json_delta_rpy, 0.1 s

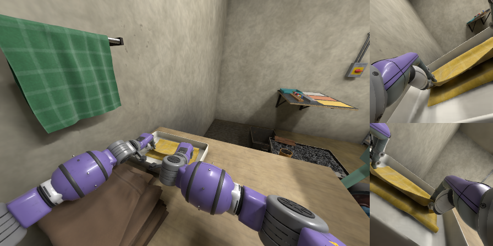R 665 65 39, 52 -9 -85, 84 -15 53, 0, tips 14 46 121, 17 55 125, 3 52 124, -13 49 122. L 719 243 39, 52 -9 -85, -84 15 -53, 0, tips 8 -45 123, 21 -45 124, 1 -54 128, -12 -47 122. Base. Head 7 26. Camera 204 11 443, 89 11 -43, 12 -99 0

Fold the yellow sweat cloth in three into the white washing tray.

{"right": {"position": {"x": -2.4, "y": 0.9, "z": -0.9}, "rotation": {"roll": 0.0, "pitch": 0.3, "yaw": 0.1}}, "left": {"position": {"x": -2.0, "y": 0.7, "z": -1.7}, "rotation": {"roll": -0.2, "pitch": 0.3, "yaw": 0.0}}}
